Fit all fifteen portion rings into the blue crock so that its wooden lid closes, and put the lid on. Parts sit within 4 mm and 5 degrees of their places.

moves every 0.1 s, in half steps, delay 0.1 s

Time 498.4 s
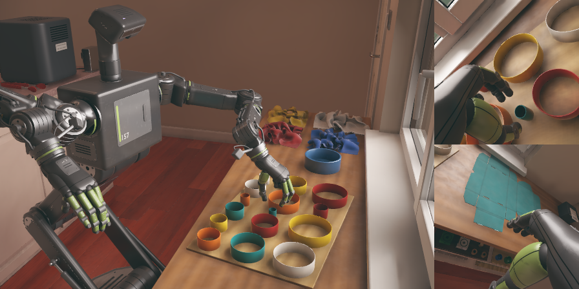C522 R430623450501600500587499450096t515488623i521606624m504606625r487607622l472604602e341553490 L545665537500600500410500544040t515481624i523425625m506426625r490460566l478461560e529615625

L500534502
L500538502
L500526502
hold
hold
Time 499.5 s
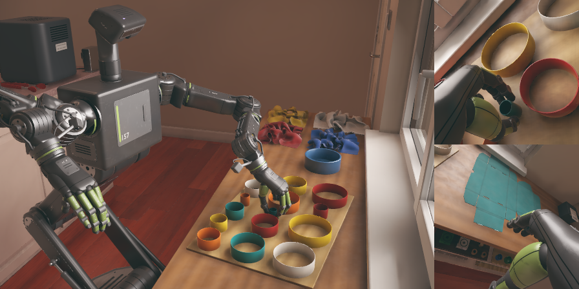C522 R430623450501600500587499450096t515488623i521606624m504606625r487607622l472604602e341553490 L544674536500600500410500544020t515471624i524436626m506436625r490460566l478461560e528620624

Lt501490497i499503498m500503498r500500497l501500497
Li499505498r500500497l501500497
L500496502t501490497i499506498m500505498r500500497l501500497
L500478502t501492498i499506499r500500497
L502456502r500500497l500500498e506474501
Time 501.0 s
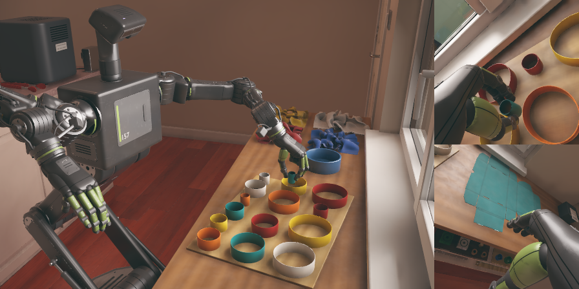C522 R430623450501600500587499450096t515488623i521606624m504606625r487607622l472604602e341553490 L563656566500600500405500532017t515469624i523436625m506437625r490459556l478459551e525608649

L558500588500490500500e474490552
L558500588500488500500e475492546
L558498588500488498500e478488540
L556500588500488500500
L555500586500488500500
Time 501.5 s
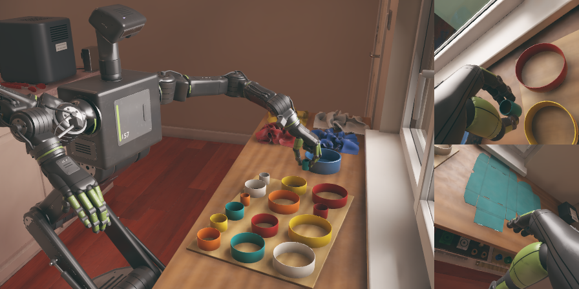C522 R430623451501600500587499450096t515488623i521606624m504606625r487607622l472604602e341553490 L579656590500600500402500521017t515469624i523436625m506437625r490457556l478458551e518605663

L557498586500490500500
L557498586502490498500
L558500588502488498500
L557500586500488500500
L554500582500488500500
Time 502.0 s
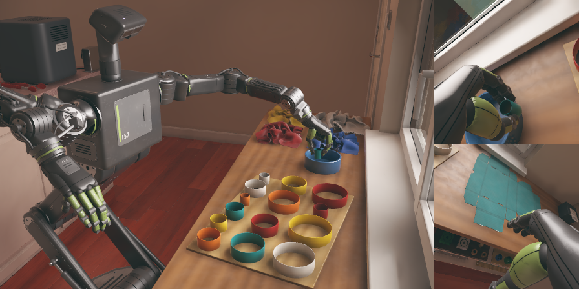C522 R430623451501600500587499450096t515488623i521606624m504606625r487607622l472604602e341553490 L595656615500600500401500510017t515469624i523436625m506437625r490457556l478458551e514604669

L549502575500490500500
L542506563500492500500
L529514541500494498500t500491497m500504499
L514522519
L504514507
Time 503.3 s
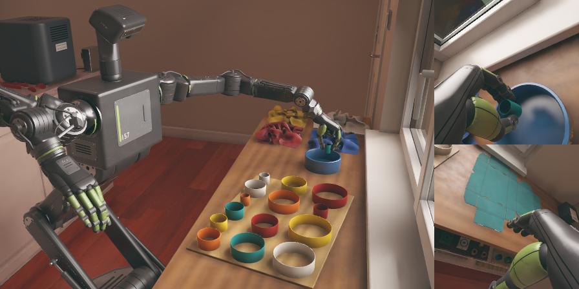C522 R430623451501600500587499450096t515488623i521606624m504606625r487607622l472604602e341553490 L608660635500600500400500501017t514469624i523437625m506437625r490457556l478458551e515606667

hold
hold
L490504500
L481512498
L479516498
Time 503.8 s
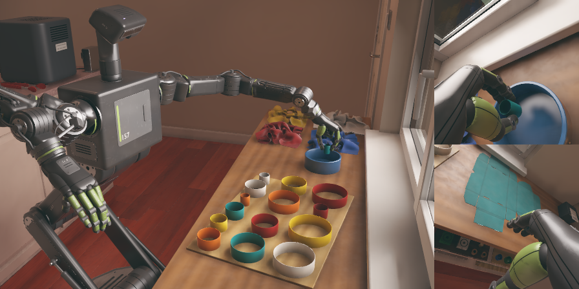C522 R430623451501600500587499450096t515488623i521606624m504606625r487607622l472604602e341553490 L606661635500600500400500501017t514469624i523437625m506437625r490457556l478458551e514606668

L481516498500500498500
L490518500e495496507
L496524499
L500524498
L500526500t502491498
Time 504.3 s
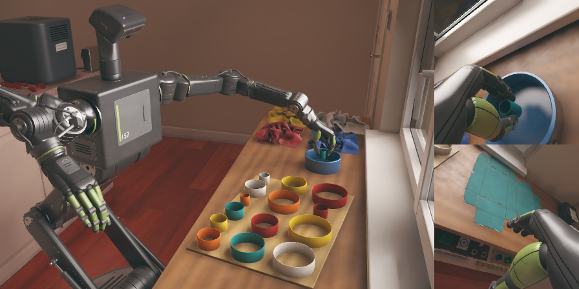C522 R430623451501600500587499450096t515488623i521606624m504606625r487607622l472604602e341553490 L603666634501600499400501502017t514469624i523437625m506437625r490457556l478458551e512606670

L500526500
L500524498
L500518498
L500512500
hold
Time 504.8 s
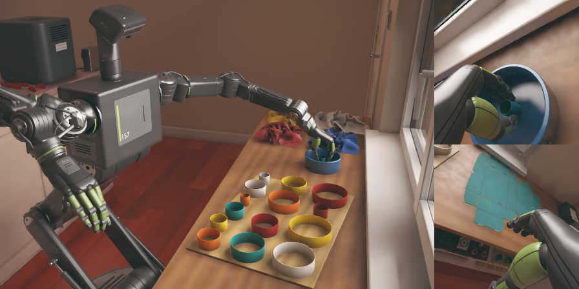C522 R430623451501600500587499450096t515488623i521606624m504606625r487607622l472604602e341553490 L603674634501600499400501502017t515469624i523437625m506437625r490457556l478458551e513608669

hold
Lt501493498i500504499m500503499
Lt500498500i500501500m500501500
Lt500501500i500499500m500499500
L500496498t500503500i500497500m500497500
Lt500505500i500495500m500495500
L500494500t501514500i500487500m500487500r500502504l500502504
L500478500t501511500i500490500m500489500r500501504l500501503
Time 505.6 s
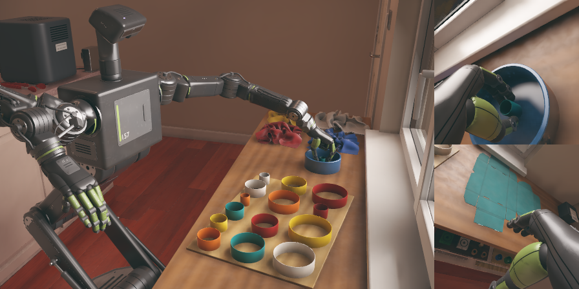C522 R430623451501600500587499450096t515488623i521606624m504606625r487607622l472604602e341553490 L603674634501600499400501502023t514472624i524434625m506434625r490457556l478458551e513608669

L498458498i500493500r500502507l501502506
L487442488t500502500r500500504
L474436475r500500504l500500503
L454452455502502500500r500500502l500500502
L434476438502504502500r500500502
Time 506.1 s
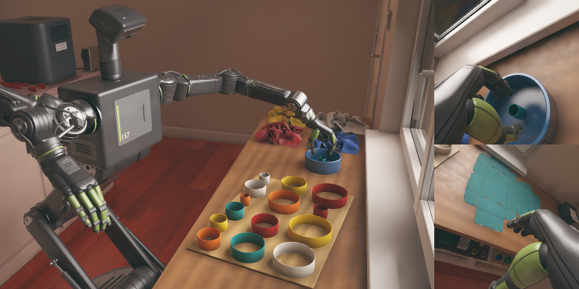C522 R430623451501600500587499450096t515488623i521606624m504606625r487607622l472604602e341553490 L601662632501600499400501501045t515483624i524423625m506423625r490459563l478461557e511605672

L426492430500506502500
L425498428r500500501l501500501
L425500428500504502500r500501501
L423498428500506502500e505498495
L423498428r500501501l500500501e509498492
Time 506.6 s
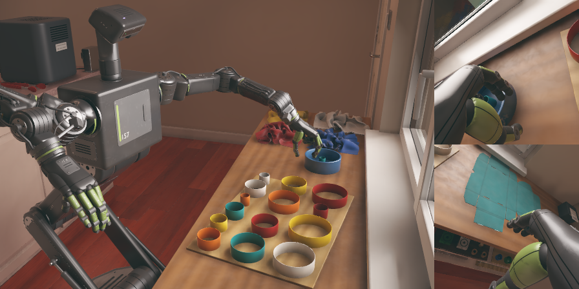C522 R430623451501600500587499450096t515488623i521606624m504606625r487607622l472604602e341553490 L581659613501600500400501505045t515483624i524423625m506423625r490459565l479461559e509604674

L425500428500504502500e515502485
L426502430500506502500
L426498430
L426498430500504502500
L428500430500506502500
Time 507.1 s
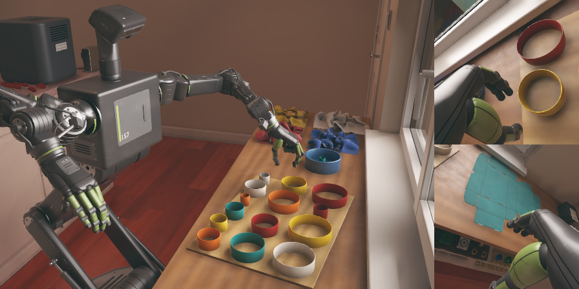C522 R430623451501600500587499450096t515488623i521606624m504606625r487607622l472604602e341553490 L560659593501600500400501510045t515483624i524423625m506423625r490460566l478461560e513606669

L425500428500506502500
L426500430500504500500
L426500430500504500500e536514429
L426500430500504502500
L428506431500504502500
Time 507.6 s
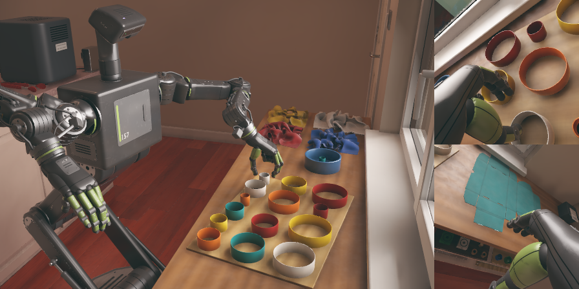C522 R430623450501600500587499450096t515488623i521606624m504606625r487607622l472604602e341553490 L539659574501600500401501514045t515483624i524423625m506423625r490460566l478461560e522611654

L436514438500504502500
L454524457500504500500
L472530475
L488520490
hold
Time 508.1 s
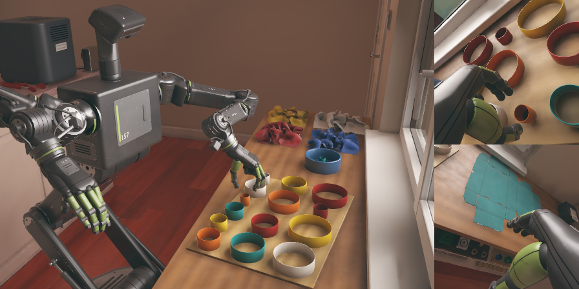C522 R430623450501600500587499450096t515488623i521606624m504606625r487607622l472604602e341553490 L524664559501600500401500517045t515483624i524423625m506423625r490460566l478461560e527618635

hold
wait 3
L502498502
L503500503
hold
hold
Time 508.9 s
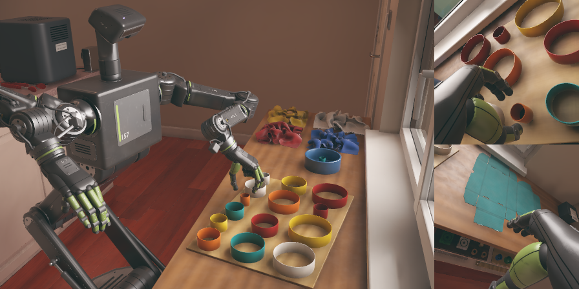C522 R430623450501600500587499450096t515488623i521606624m504606625r487607622l472604602e341553490 L524665559500600500401500517045t515483624i524423625m506423625r490460566l478461560e527618635

hold
L502512498
L501526496e500506498
L502538498
L502540500
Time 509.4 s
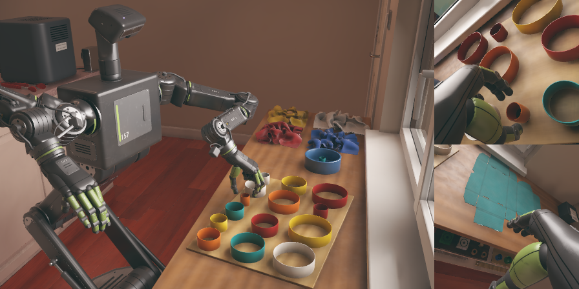C522 R430623450501600500587499450096t515488623i521606624m504606625r487607622l472604602e341553490 L524669559500600500402500517045t515483624i524423625m506423625r490460566l478461560e526619635

L500526502
hold
L500500502
hold
Lt500494500i500506500m500506500
L500500502t500488500i500512500m500512500
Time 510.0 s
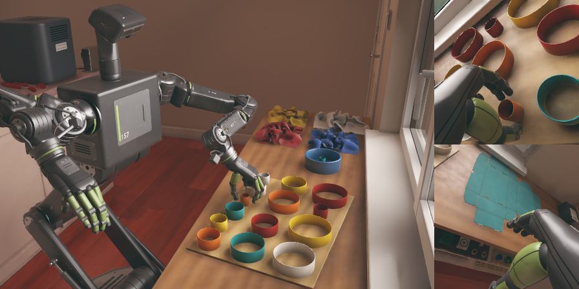C522 R430623450501600500587499450096t515488623i521606624m504606625r487607622l472604602e341553490 L524674559500600500401500517045t515483624i524423625m506423625r490460566l478461560e526622635

Li500512500m500512500
L498500502t500491500i500506500m500505500
Lt500501500
Lt500497499i499503499m500502499r500500499l500500499
Lt501493497i499505498m500505498r500500497l501500497
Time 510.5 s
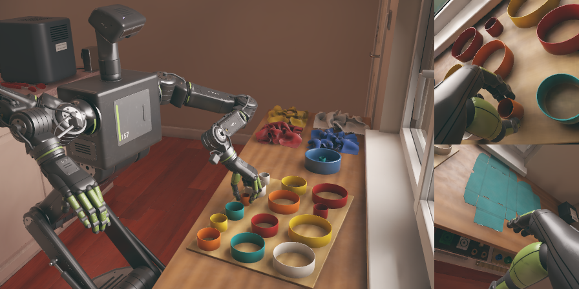C522 R430623450501600500587499450096t515488623i521606624m504606625r487607622l472604602e341553490 L524674559500600500401500517026t515474625i524433626m506433626r490460566l478461560e526622635

Lt501489497i499506498m500505498
L502496502r500500497
L502478502t501489498m500505499r500500497l501500498
L502456502l501500498
L510436510r500500497l500500498
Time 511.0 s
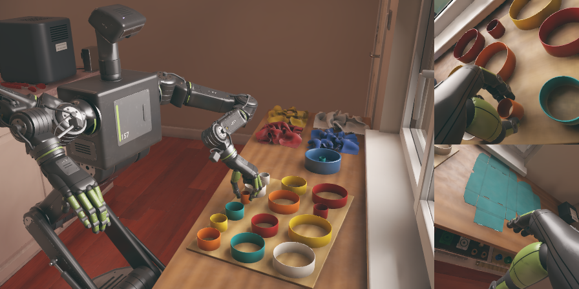C522 R430623450501600500587499450096t515488623i521606624m504606625r487607622l472604602e341553490 L524671559500600500401500517024t515473624i524435625m506434625r490460562l479461556e526621635

L525428523r500500497l500500498
L546446545500498502500e496454558
L567472565500496502500r500499497l500499498
L577490574500496500500
L579496575500496500500
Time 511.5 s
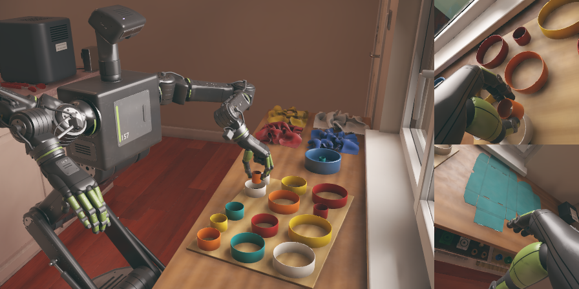C522 R430623450501600500587499450096t515488623i521606624m504606625r487607622l472604602e341553490 L536658570500600500401500515024t515473624i524435625m506434625r490460558l479460553e525611647

L579500573500494500500m500505498r500499499l500499498
L579500571
L579498573500496500500
L579498573500494500500r500498499l500499500e469478547
L579500573500494498500
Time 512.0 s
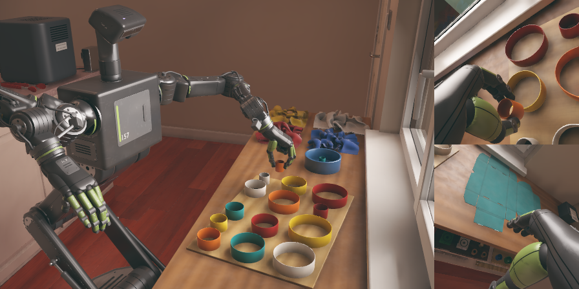C522 R430623451501600500587499450096t515488623i521606624m504606625r487607622l472604602e341553490 L558658591499600500401499511024t515473624i524435625m506435625r490459557l478459551e515607667

L579500573500496498500
L579500571500496500500
L579498571500494500500
L577498574500494498500
L579498573500496498500
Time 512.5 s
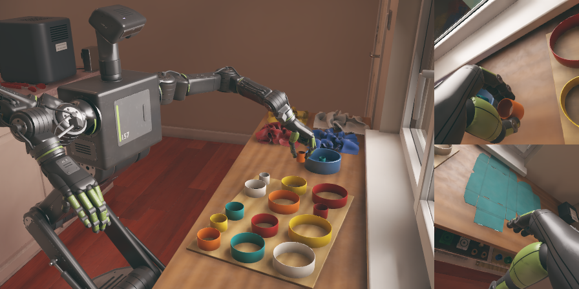C522 R430623451501600500587499450096t515488623i521606624m504606625r487607622l472604602e341553490 L580658611499600500400499506024t515473624i524435625m506435625r490457556l478458551e510604673

L579500571500496498500
L576502568500496500500
L569502563500496500500
L558506553500496498500e513500485
L538516535e512500487
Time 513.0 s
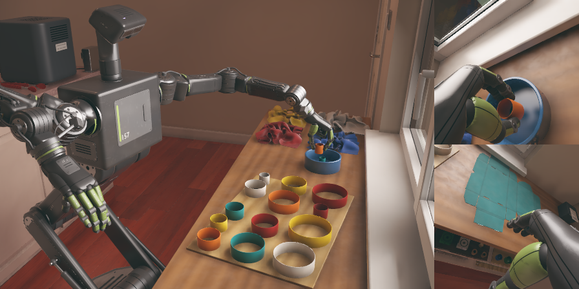C522 R430623451501600500587499450096t515488623i521606624m504606625r487607622l472604602e341553490 L600658631499600500400499502024t515473624i524435625m506435625r490457556l478458551e511604672

L520520516
L507514505
hold
hold
hold
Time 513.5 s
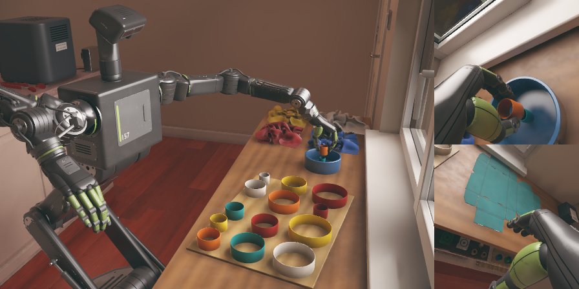C522 R430623451501600500587499450096t515488623i521606624m504606625r487607622l472604602e341553490 L604662634500600500400500502024t515473624i524435625m506435625r490457556l478458551e513605670

L500498500
L500498500500498500500
L500504498502498500500
L497512497504500499500
L497518497504500501500
L498522498
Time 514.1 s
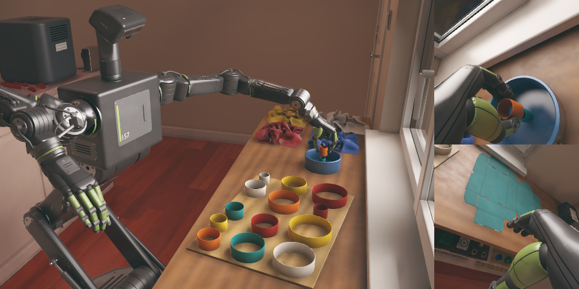C522 R430623451501600500587499450096t515488623i521606624m504606625r487607622l472604602e341553490 L604663634500600501400500501024t515473624i524435625m506435625r490457556l478458551e513605670

L500526500
L500526500
L500524500
L500524500
L500522498
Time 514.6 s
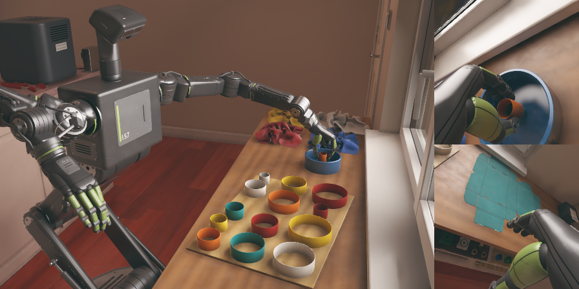C522 R430623451501600500587499450096t515488623i521606624m504606625r487607622l472604602e341553490 L604670634500600502400499501024t515473624i524435625m506435625r490457556l478458551e514608668

L500514498
L500508500
hold
hold
hold
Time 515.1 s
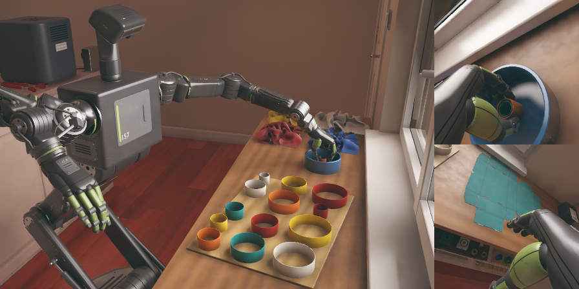C522 R430623451501600500587499450096t515488623i521606624m504606625r487607622l472604602e341553490 L604674634500600502400499501024t515473624i524434625m506434625r490457556l478458551e514609668

hold
L500498500t500492498i500503499m500504498
Lt500497500i500501500m500501500
Lt500501500i500499500m500499500
L500494500t500503500i500497500m500497500
L500478500t500505500i500495500m500495500
L498460498t500514500i500486500m500485500r500502504l501502502
L490442492t500511500i500488500m500488500r500501504l500501503
L476436485500496500500t500507500r500502507l500501504
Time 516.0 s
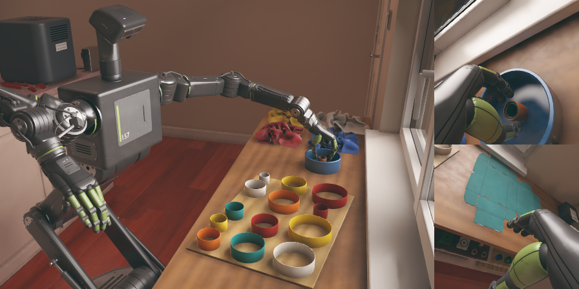C522 R430623451501600500587499450096t515488623i521606624m504606625r487607622l472604602e341553490 L604668634500600502400500501044t515483625i524425625m506424625r490458558l478459552e513608669

L449452470500490500500l500501503
L427474454500488500500r499500504l501502504
L417490448500486500500r500500502
L415496448498484500500r500500502l501501503
L413500447498484502500
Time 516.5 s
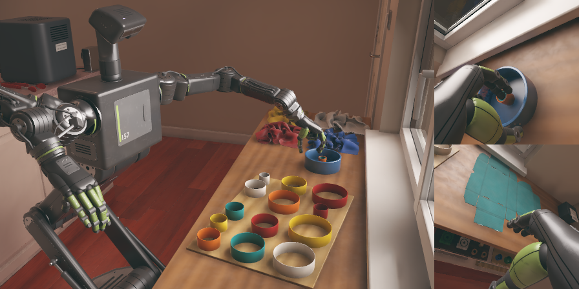C522 R430623451501600500587499450096t515488623i521606624m504606625r487607622l472604602e341553490 L587659623501600502400501491052t515487624i524420625m506420625r490459564l479461558e509604674

L415500447500486502500r500500501e502494500
L415502447500486502500
L415500447498484502500
L415502447498484502500
L415502447500486502500
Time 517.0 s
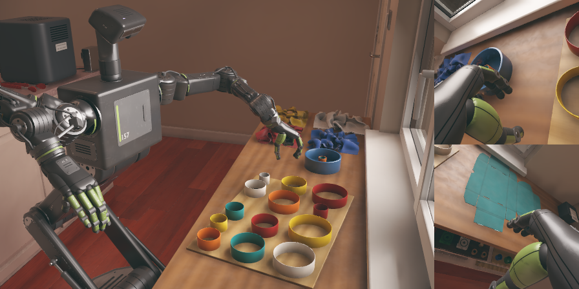C522 R430623451501600500587499450096t515488623i521606624m504606625r487607622l472604602e341553490 L563659609500600500403501476052t515487624i524420625m506420625r490459566l479462559e509604674

L419508448500486502500
L426516452500486502500
L446526467500490502500
L469530480
L486522491498498502500
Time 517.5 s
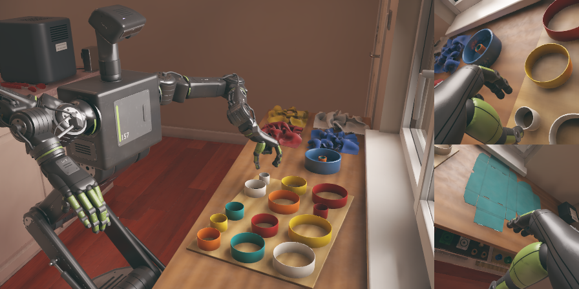C522 R430623450501600500587499450096t515488623i521606624m504606625r487607622l472604602e341553490 L545663598500600500406501465052t515487624i524420625m506420625r490459566l479462559e516609665

hold
hold
hold
L502512500
L503526497
L502536498
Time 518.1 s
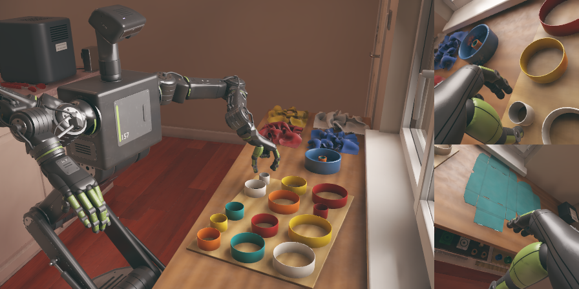C522 R430623451501600500587499450096t515488623i521606624m504606625r487607622l472604602e341553490 L544666597500600499407500464052t515487624i524420625m506420625r490459566l479462559e516611664

L500540498
L500526500
hold
hold
hold
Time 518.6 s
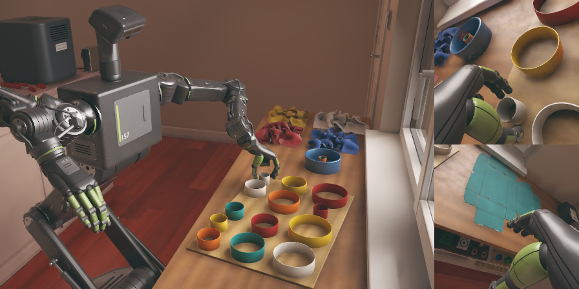C522 R430623451501600500587499450096t515488623i521606624m504606625r487607622l472604602e341553490 L544673596500600500407500464052t515487624i524420625m506420625r490459566l479462559e516614663

hold
L500502498t500494500i500506500m500506500
Lt500488500i500512500m500512500
Lt500488500i500512500m500512500
Lt500496500i500504500m500504500
Lt500497499i499500500m500501499l500499500
Lt501492498i499502499m500503498r500500497l500499498
